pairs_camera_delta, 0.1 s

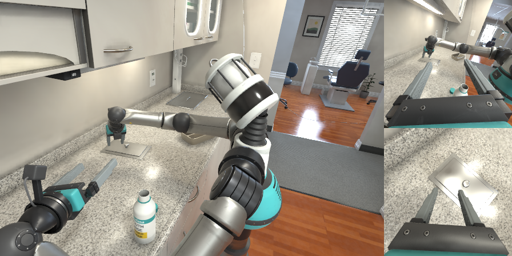R -370 70 1073, -30 53 79, 90 -13 42, 50. L -233 92 535, 12 -36 92, 97 -16 -19, 80. Camera 635, 7 -90 -44

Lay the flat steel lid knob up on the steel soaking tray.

R: position x=+23 y=-10 z=+17 rotation rx=-0.1 ry=+1.3 rz=+0.7 | L: position x=+0 y=+0 z=+0
